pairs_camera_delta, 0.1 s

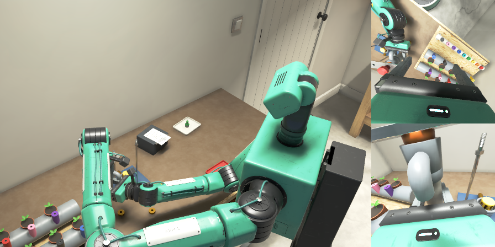R -331 245 1619, -90 -15 42, 43 -54 73, 38. L -284 211 1323, -7 79 61, -41 54 -74, 110. Base. Camera 1346, 7 -79 -61

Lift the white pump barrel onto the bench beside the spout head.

R: position x=-38 y=+23 z=+11 rotation rx=+0.2 ry=-4.2 rz=-3.2 grip=-38 | L: position x=+0 y=+0 z=+0 rotation rx=+0.0 ry=-0.1 rz=+0.1 | base forward=+0 left=+0 turn_left=+0.0
